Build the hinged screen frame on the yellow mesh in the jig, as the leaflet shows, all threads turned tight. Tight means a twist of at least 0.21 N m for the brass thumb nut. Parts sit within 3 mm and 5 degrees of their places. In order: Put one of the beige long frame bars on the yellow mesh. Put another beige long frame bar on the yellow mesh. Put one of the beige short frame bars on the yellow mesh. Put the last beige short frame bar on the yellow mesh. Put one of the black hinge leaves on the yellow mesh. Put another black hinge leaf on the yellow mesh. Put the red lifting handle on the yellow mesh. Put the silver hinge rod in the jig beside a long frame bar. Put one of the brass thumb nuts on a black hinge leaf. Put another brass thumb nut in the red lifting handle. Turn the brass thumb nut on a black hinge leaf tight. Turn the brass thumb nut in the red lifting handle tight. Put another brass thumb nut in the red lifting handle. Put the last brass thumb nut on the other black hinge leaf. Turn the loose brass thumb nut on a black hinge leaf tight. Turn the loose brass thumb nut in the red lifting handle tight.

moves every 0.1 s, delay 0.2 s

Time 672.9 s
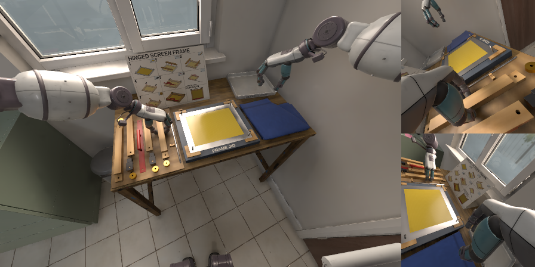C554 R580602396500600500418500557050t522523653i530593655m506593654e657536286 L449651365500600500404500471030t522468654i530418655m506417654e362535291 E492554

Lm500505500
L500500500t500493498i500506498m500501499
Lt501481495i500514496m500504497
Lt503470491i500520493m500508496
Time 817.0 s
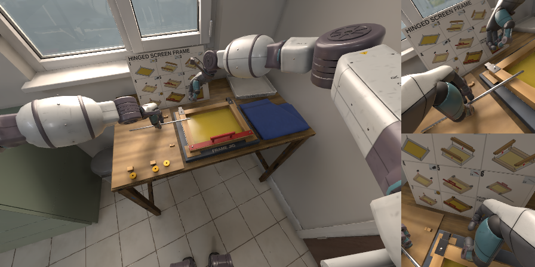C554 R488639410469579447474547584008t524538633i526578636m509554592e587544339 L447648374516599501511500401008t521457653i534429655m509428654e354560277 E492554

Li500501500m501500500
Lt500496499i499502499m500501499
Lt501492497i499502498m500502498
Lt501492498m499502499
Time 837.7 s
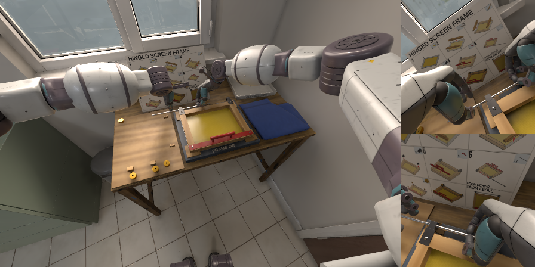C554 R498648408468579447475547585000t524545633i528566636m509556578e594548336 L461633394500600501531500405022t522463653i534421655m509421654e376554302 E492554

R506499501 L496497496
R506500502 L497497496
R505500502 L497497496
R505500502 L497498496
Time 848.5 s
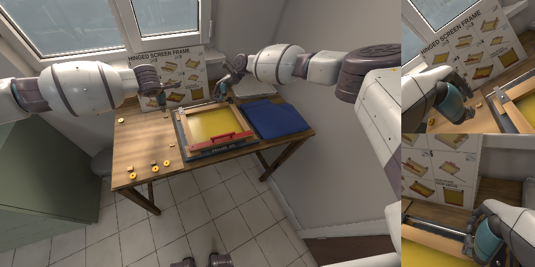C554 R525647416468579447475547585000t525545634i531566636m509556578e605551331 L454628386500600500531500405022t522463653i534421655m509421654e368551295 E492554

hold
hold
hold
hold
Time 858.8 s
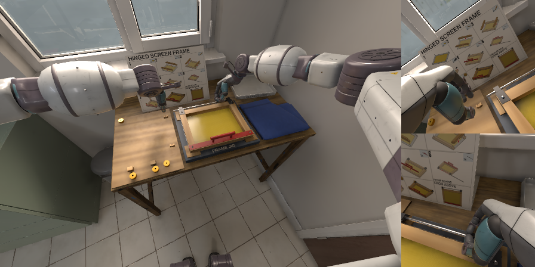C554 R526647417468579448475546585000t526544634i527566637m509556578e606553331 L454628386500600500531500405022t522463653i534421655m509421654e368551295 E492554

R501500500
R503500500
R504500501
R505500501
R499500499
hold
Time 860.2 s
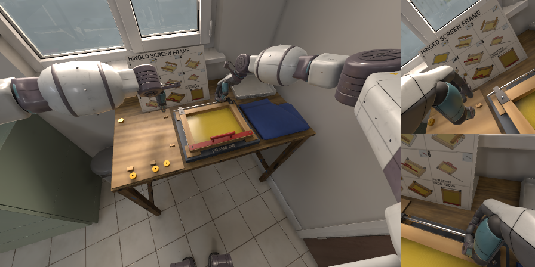C554 R526647417468579448475546585000t526544634i527567637m509556578e606553330 L454628386500600500531500405022t522463653i534421655m509421654e367551295 E492554

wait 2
R502500500t501511494
R503500501
R505500501
R506500501
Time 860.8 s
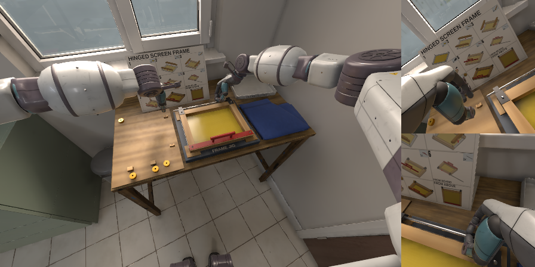C554 R526647417468579448475546585000t526544634i527567637m509556578e606553331 L454628386500600500531500405022t522463653i534421655m509421654e368551295 E492554

R506500502
R505500501
R505500501
R505500501
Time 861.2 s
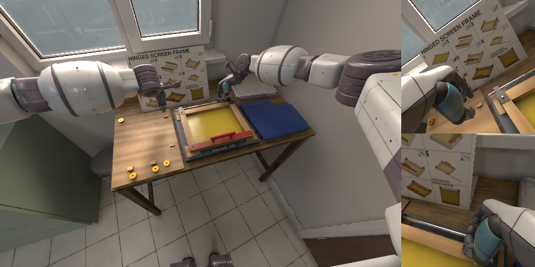C554 R528647417468579448475546585000t526544634i527566637m509556578e607554330 L454628386500600500531500405022t522463653i534421655m509421654e368551295 E492554

R505500501
R505500501
hold
hold
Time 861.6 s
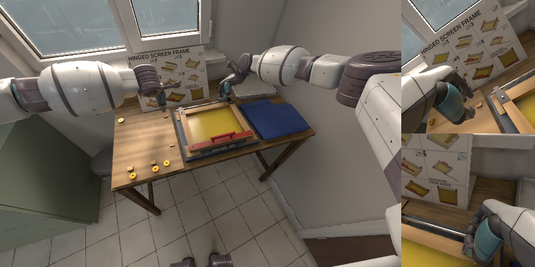C554 R530647418468579448475546585000t526544634i527566637m509556578e607554330 L454628386500600500531500405022t522463653i534421655m509421654e368551295 E492554

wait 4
Rt500508496i502492495
Rt500502499i500498499
R500499500t500499500i500501500
hold
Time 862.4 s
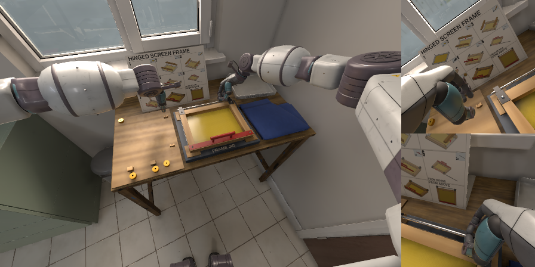C554 R531647418468579448475546585000t526544634i528566637m509556578e608554330 L454628386500600500531500405022t522463653i534421655m509421654e367551295 E492554

Rt500498500i500501500
Rt500498500i500503500m500500502
Rt499495500i499507499m500499507
Rt499493500i499510499
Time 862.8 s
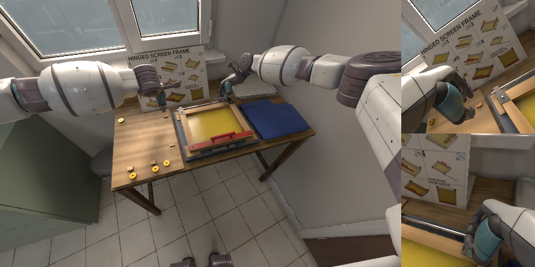C554 R531647418468579448475546585000t526543634i528568637m509556578e608554330 L454628386500600500531500405022t522463653i534421655m509421654e368551295 E492554

Rt499495499i499507499m500500507
Rt499499500m500500507
Rt500502500m500500507
Rt500502500
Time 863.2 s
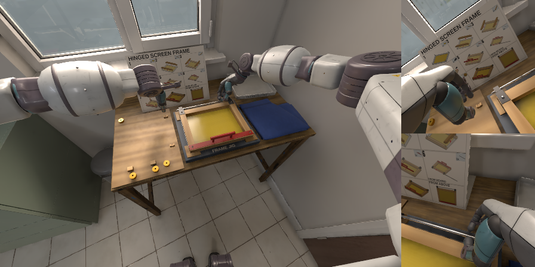C554 R531647418468579448475546585008t525537633i526577636m509555587e608554330 L454628386500600500531500405022t522463653i534421655m509421654e368551295 E492554

hold
hold
R501499501
R503493505
R506484510
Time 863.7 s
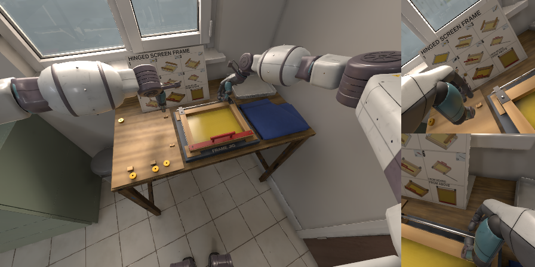C554 R531647418468579448475546585007t524539633i526577635m509555593e608554330 L454628386500600500531500405022t522463653i534421655m509421654e367551295 E492554

R508474515
R510467517e496484504
R510464516e495482505
R509467514
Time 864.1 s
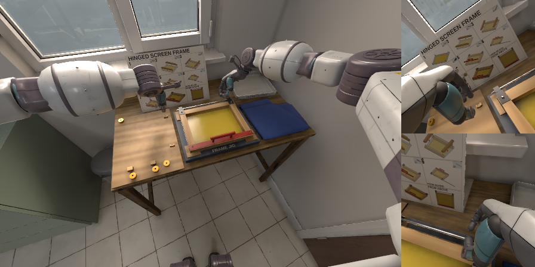C554 R534639423468579448475546585007t524539633i526577635m509555593e606550331 L454628386500600500531500405022t522463653i534421655m509421654e367551295 E492554

R505480508
hold
hold
hold
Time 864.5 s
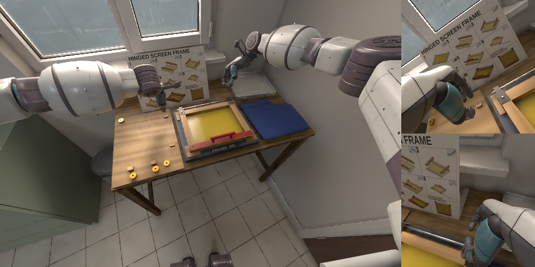C554 R537628428468579448475546585007t524539633i526577635m509555593e606547332 L454628386500600500531500405022t522463653i534421655m509421654e368551296 E492554

hold
hold
Rt500499502i500502503m500500502
Rt500490511i499514514m499502517
Rt500470520i502533520m498516541
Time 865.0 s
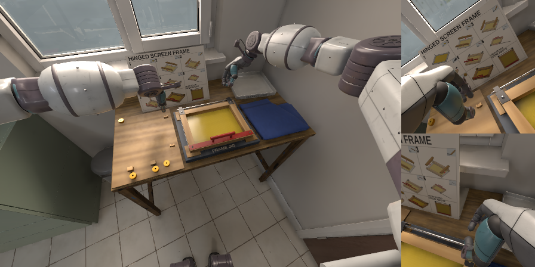C554 R537628427468579448475546585007t524539633i526577636m509555593e605547332 L454628386500600500531500405022t522463653i534421655m509421654e368551295 E492554

Rt499460517i503544513m499553555
Rt500462507i506535503m501564541
Rt498475499i506517498m502555519
Rt498488498i505506499m502529503
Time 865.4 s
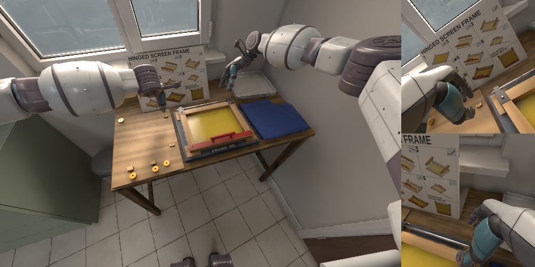C554 R537628427468579448475546585092t524499654i529624655m507600652e605547332 L454628386500600500531500405022t522463653i534421655m509421654e368551295 E492554

Rt498495499m501513500
hold
hold
R500497500 L500498500
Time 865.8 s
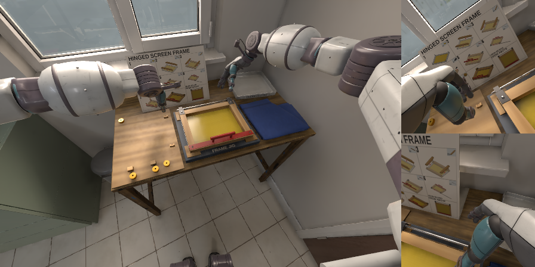C554 R537628427468579448475546585119t522486652i534630654m509629655e605547332 L454628386500600500531500405022t522463653i534421655m509421654e368551295 E492554

R500487500 L500488500
R499475498500499500500t500501500i500496501m500499500 L499477500500501500500t500502500i500499500m500498500
R490472487503494501500t500504501i500493501m500495500 L491474499500507500500t500505500i500495500m500495500
R479478473505488502500t500507501i500490500m500492500e518485492 L481479498500513500500t500508500i500492500m500492500
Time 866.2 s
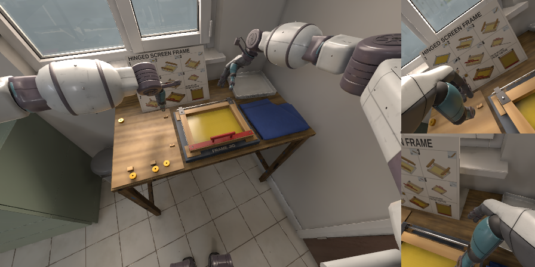C554 R536623427468579448474546585119t522487652i534628654m509630655e607544331 L454623386500600501530500405023t522463653i534421655m509421654e367549295 E492554

R469487461506484502500t500510501i500490500m500490500e519489491 L471487499500517500500t500509500i500491500m500491500e474487473
R465493456507483502500t499511501i500490500m500489500e518493491 L465493499500518500500e473489470
R463498454507483503500t499511500i500490500m500489500e515497491 L463497499500519499500e474492468
R464500454507483503500t500511500i500490500m500489500e512499493 L463500499500519499500e476495468
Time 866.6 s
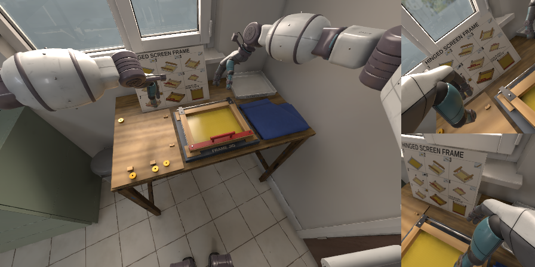C554 R527617415476582449459539583102t522496653i534617655m509620655e612540329 L445617386500600500512500401040t521472653i534412655m509412654e360545289 E492554

R464500454507483503500t500510500i500490500m500489500e509500495 L463499500501519499500e480494471
R464501453506483503500t500510500i500490500m500489500e505501497 L463500499500518500500
R464500453506483503500t500510500i500489500m500489500 L463499499500518500500
R464499454507483503500t500509500i500489500m500489500 L463499500500518500500
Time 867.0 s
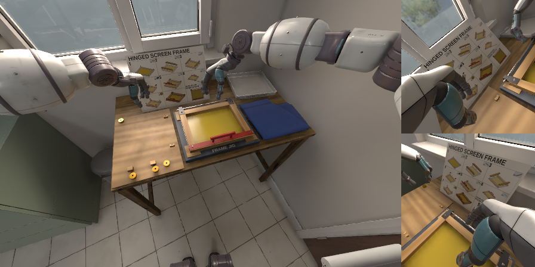C554 R513617396485587454439528574075t521509654i534604655m509606655e618538326 L430617386500600500484500401043t521474653i534410655m509410654e350542276 E492554

R464501453507483503500t500509500i500495500m500489500 L462503499500519500500
R464500453507483503500t500509500i500495500m500495500e495500503 L463504499500519500500
R464499453506483503500t500498500i500499500m500499500e492497505 L464507499500518500500
R464499453506483503500t500503499i500495499m500497499 L465510500500518500500
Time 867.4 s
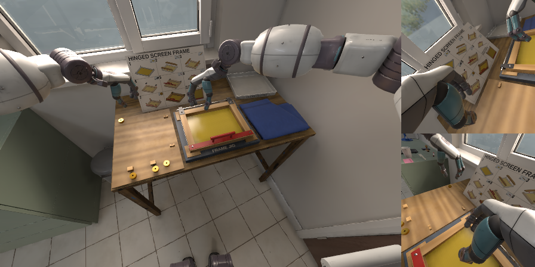C554 R498617377492592461421519559052t521520654i534593655m509592655e618539325 L415617385500600500458500409043t521474653i534410655m509410654e345540267 E492554

R464501453507483502500t500501500i500498500m500498500 L467517499500519500500
R464500454507483502500t500501500i500499500m500499500 L470521500500519500500
R464499453507483503500t500507500i500497500m500497500e481499510 L475526499500518501500
R465500453506483503500t500502500i500501500m500499500e479498511 L480530500500518501500
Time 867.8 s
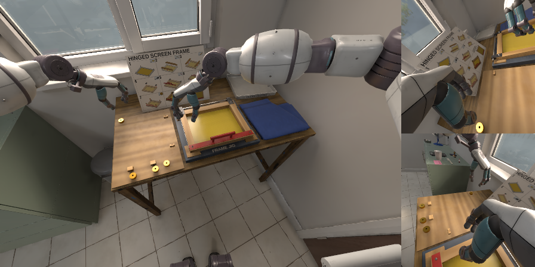C554 R483617358498595470409511539046t521523653i534589654m509590654e614539328 L401622385501600500435500424043t521474653i534410655m509410654e343544263 E492554

R465499453507483503500t500503500i500499500m500499500e475499512 L487533500500519501500
R465501453507483503500i500502500m500501500e473502512 L491535500500518500500
R465504454507483503500m500501500e468502513 L496531500500515500500
R467512455507483502500 L498525500500511501500
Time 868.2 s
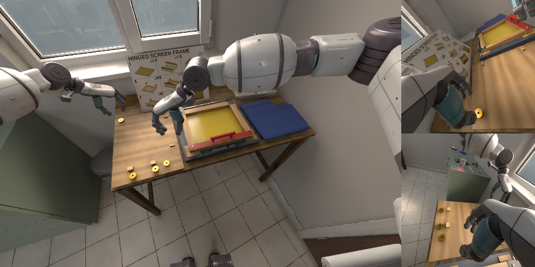C554 R468617338501598481401504516042t521526653i534589655m509589654e605538332 L394635385501600500417500444043t521474653i534410655m509410654e346552266 E492554

R470523458507483502500 L500515500
R475532464507484503500 L500504500500502501500
R482540473506485503500e474524505
R490542483506486503500e480523503
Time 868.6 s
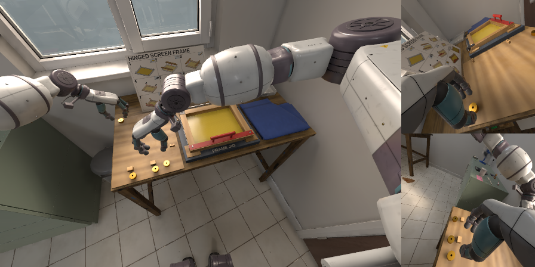C554 R454626319502600493401501489043t521527653i534590654m509589654e588543339 L393643384500600500410500456043t521474653i534410655m509410654e349558270 E492554

R496537493504489502500
R499530497503493501500
R500515500502496501500
R500505500
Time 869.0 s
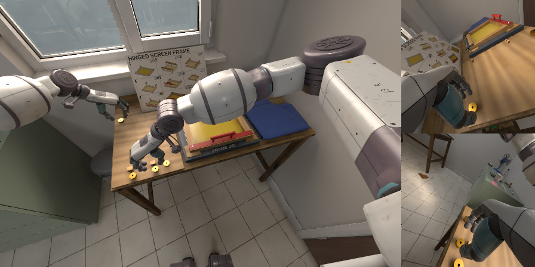C554 R451640314500600499403500474043t521527653i534590654m509589654e582550339 L393643384500600499410500456043t521474653i534410655m509410654e349558270 E492554

R500500501
hold
hold
hold
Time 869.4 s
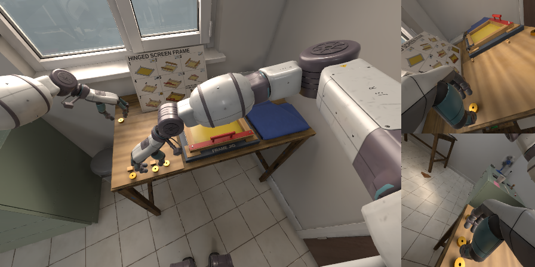C554 R451642315499600500404499472043t521527653i534590654m509589654e582553339 L393643384500600500410500456043t521474653i534410655m509410654e349558270 E492554

hold
R501500500 L500500500
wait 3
R500509500 L500509501e503501503
R500518500 L500518502e505505505
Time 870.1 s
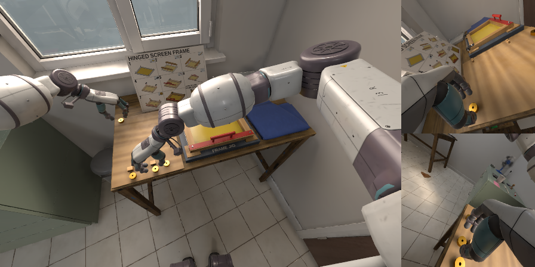C554 R451642315499600500404499472043t521527653i534590654m509589654e582553339 L393643384500600500410500456043t521474653i534410655m509410654e349558271 E492554

R500522499 L501522502e505509505
R500519499 L500520500e503509502
R500509501 L499510500
R500502500t500499500
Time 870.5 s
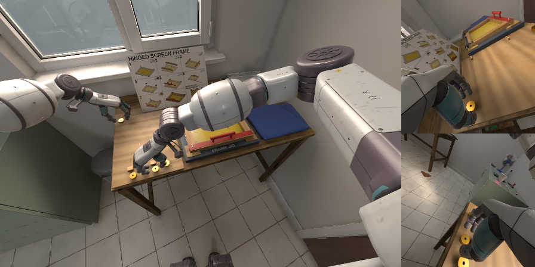C554 R451649315499600500404500472043t521527653i534590654m509589654e581556339 L393649385500600499410500456043t521474653i534410655m509410654e351561272 E492554

hold
Rt500502500i500499500m500499500 L501501499t500497500i500503500m500501500
Rt500506500i500495500m500495500 Lt500494500i500506500m500505500
Li500506500
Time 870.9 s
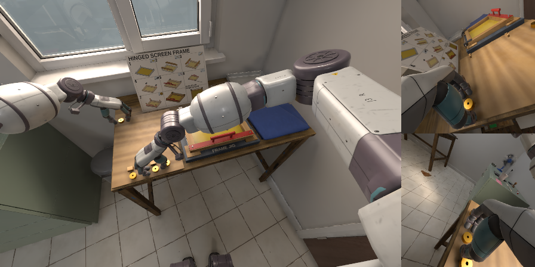C554 R451651315499600500404500472043t521526653i534590654m509589654e581558339 L393652385500600500410500456043t522474653i534410655m509410654e351562273 E492554

Rt500505500i500495500m500495500 Lt500495500i500506500m500505500
Rt500505500i500495500m500495500 Lt500496500i500506500m500505500
Rt500504500i500495500m500495500 Lt500496500i500506500m500505500
Rt500504500i500495500m500495500 Lt500496500i500506500m500505500
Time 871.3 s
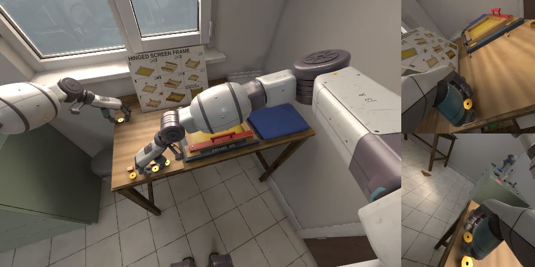C554 R451651315499600500404499472032t522532653i534585654m509584654e581558339 L393652385500600499410500456032t522469653i534417655m509415654e351562272 E492554

Rt500505500i500495500m500495500 Lt500495500i500506500m500505500
Rt500505500i500495500m500495500 Lt500495500i500507500m500505500
Rt499500500i500495500m500501500 Lt499500500i500504500m500505500
Rt500506498i499498499m500498499 Lt500496499i499503499m500501500
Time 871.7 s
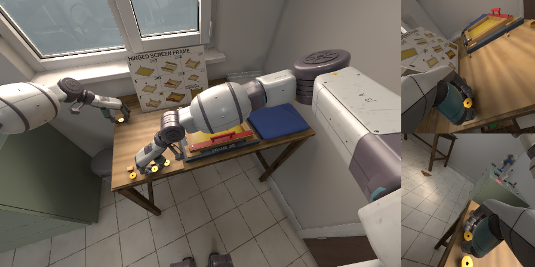C554 R451651315499600500404499472021t522537654i534578655m509578655e581558339 L393652385500600499410500456021t522465654i534425655m509422654e351562272 E492554

Rt501512496i499497498m500495497 Lt501489497i499504498m500502498
Rt502515496i499496498m500493497 Lt502483495i498506497m500504497
Rt501510497m500495498 Lt502483495i498507497m499506497
Lt502484496i498509497m499507497
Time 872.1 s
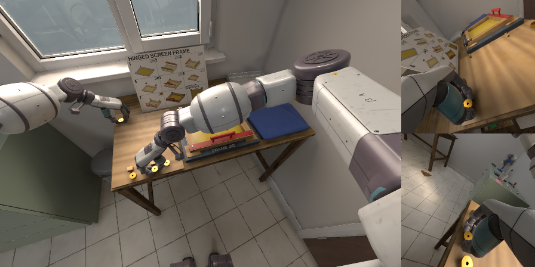C554 R451651315499600500404499472020t521538653i534578654m509578654e581558339 L393652385500600499410500456019t521464653i534427655m509423655e351562272 E492554

R500500500t501510497m499495498
Rm499494498
Rt501511497 Lm500507498
hold
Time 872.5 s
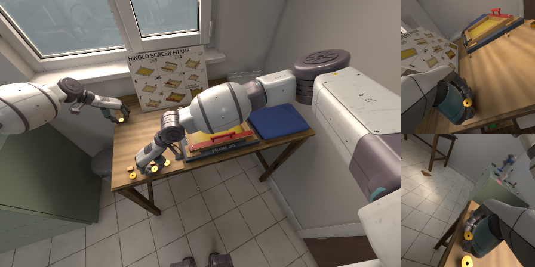C554 R451651315499600500404499472019t522538653i534578654m509578654e581558339 L393652385500600499410500456017t521462653i534426655m508423654e351562272 E492554

R500498500t501512497 L500498501
R500487500i499494499 L500488501500498500500
R501473501 L501475500500496500500
R506460503500501500500t501512497i499494498e510473501 L508464500500493500500
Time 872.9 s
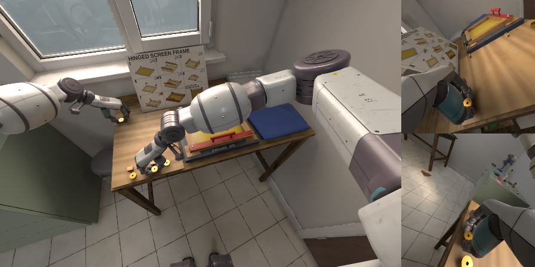C554 R451651315499600500404499472019t522538653i534578654m509578654e581558339 L393651385500600499410500456017t521462653i534426655m509423654e351562272 E492554

R513455504m500493498e517468500 L519461501500489499500
R525456509500501500500t501514496i499493497m500493497 L534465503500485499500e493477496
R537465514i499493498 L545475504500484500500e498479503
R547475519 L553483505500484500500e503482509
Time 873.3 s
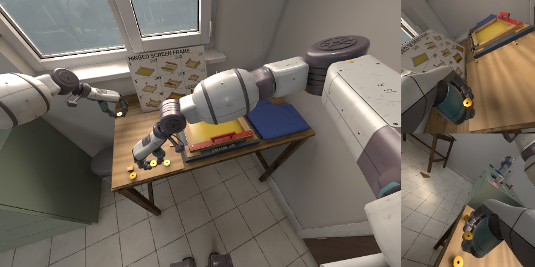C554 R454634316499600501404499473019t522538653i534577654m509578654e589545338 L398637386500600499417500444017t521462653i534426655m509423654e348553269 E492554

R552485521499501499500 L556490505500484500500e506485513
R554494521499502499500 L556497504500484499500e510488518
R553498521 L555498505501484499500e513489521
R553499521 L555498505501484499500e516492524
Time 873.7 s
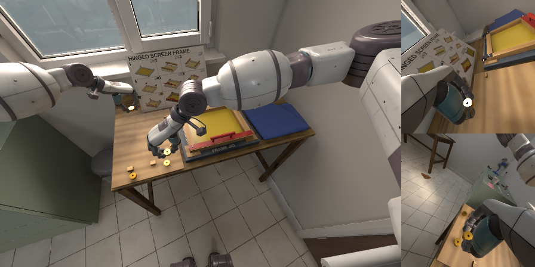C554 R474624323499600500403499474018t522538653i534577654m509577654e610540330 L419631387499600499432499426017t521462653i534426655m509423654e350546275 E492554

R554501521500501499500 L555501503500484500500e519498527
R554500522 L555501504500484500500e522503528
R554500522500501500500 L555499505500484500500e525507529
R554501521 L555501505500484500500e529510531
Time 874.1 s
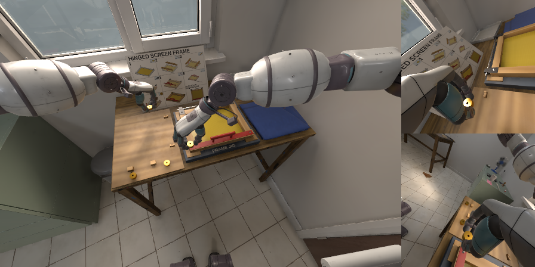C554 R494624331499600500403500475018t522538653i534577654m509577654e625540321 L439631389499600499449499414017t521462653i534426655m509423654e355544283 E492554

R554501521500501499500 L554503504500484500500e531512531
R553499522500502499500 L550503504500485500500e533512530
R553500521 L543505504500487500500e532513526
R553501521 L531510503500490500500e525512519
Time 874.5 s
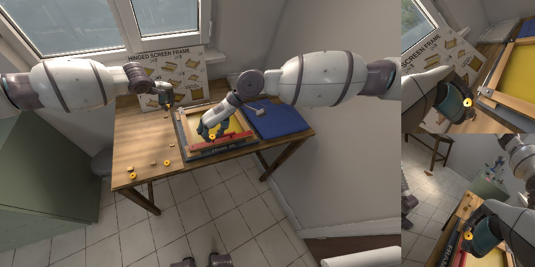C554 R516624340499600501403499477018t522538653i534577654m509577654e641541307 L462631391499600500470499405017t521462653i534426655m509423654e367548295 E492554

R553501521500501499500 L518513502500493500500
R552503520 L507511500
R551505521500501499500 L502503500501499500500
R547511519500501499500e510502485
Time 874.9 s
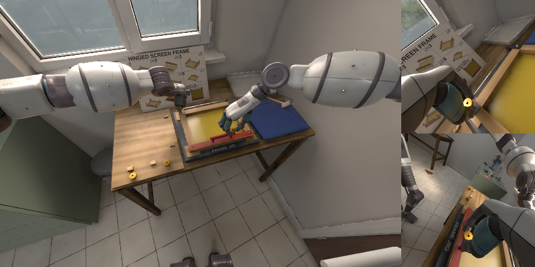C554 R539625349499600501402499478018t522538653i534577654m509577654e651541295 L476635392499600499485499401017t521462653i534426655m509423654e377553304 E492554

R540518516e506502491
R526521510500501499500 L500500500
R513522505
R504514502
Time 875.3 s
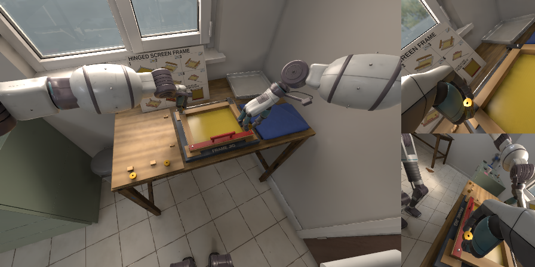C554 R559629357499600501402499479018t522538653i534577654m509577654e656542288 L477636392499600500486500401017t521462653i534426655m509423654e378554304 E492554

R500506500
hold
hold
hold
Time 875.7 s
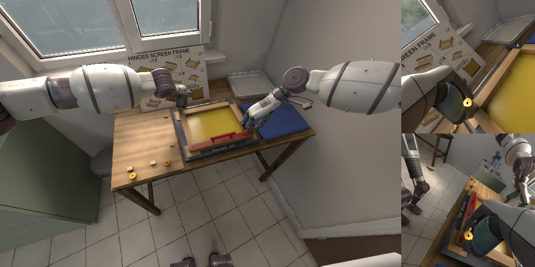C554 R562635358500600500402500480018t522538653i534577654m509577654e656544288 L477636392499600500486500401017t521462653i534426655m509423654e378553304 E492554

hold
R499501501 L500502499
R499503501 L500503498
R499503501 L499504499
R499503501 L499503500
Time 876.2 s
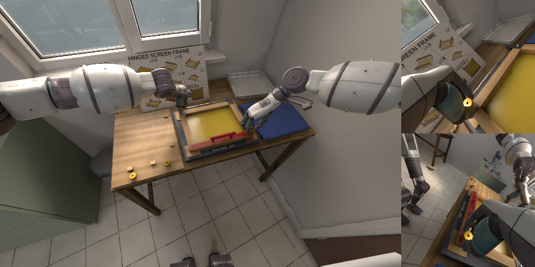C554 R562635358500600501402500480018t522538653i534577654m509577654e656544288 L477636392499600500486500401017t521462653i534426655m509423654e378554304 E492554

L499502500
R499501500
R499500499 L499500499
R500500498 L500500498
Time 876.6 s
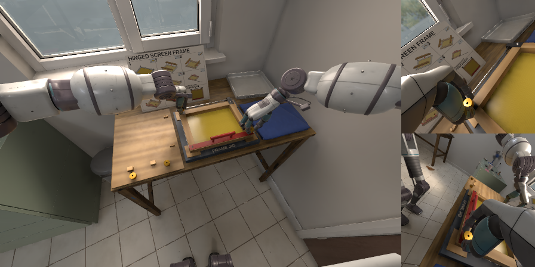C554 R562636358500600501402500480018t522538653i534577654m509577654e656545288 L476637392499600500486500401017t521462653i534426655m509423654e378554303 E492554

R501501498
L502500499
R502500500 L502501500
R502500501 L502501501
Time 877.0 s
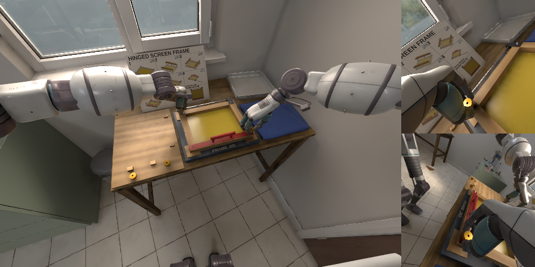C554 R562636358500600501402500480018t522538653i534577654m509577654e656545288 L476637391500600500486500401017t521462653i534426655m509423654e378555303 E492554

hold
R500501501 L500501502
R499501502 L499501502
L498502501
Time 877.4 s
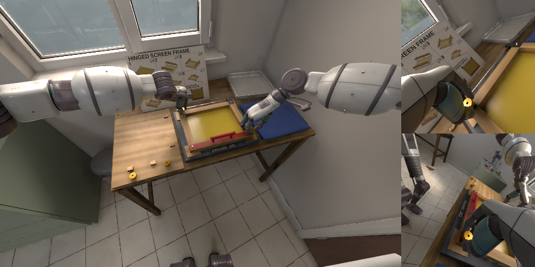C554 R562637358500600501402500480018t522538653i534577654m509577654e656545288 L477637392499600500486500401017t521463653i534427655m509423654e378555304 E492554

R499502500
L499503499
R500503499 L500504499
R500504500 Lt503485496i499508498m500508497
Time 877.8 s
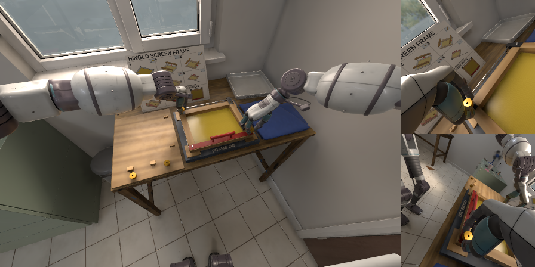C554 R562637359500600501402500480018t522538653i534577654m509577654e655545289 L476637392500600500486500401017t521462653i534427655m509423654e378555304 E492554

L499505500
hold
hold
L499501499
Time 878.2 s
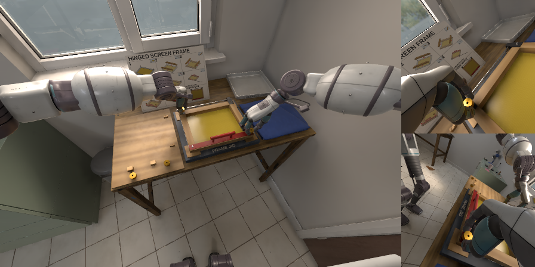C554 R562638358500600501402500480018t522538653i534577654m509578654e655545289 L477638392500600500486500401017t522462653i534426655m509424654e378555304 E492554

L499498499
R500499500 L499496500e500494501
L500494500
L501494500
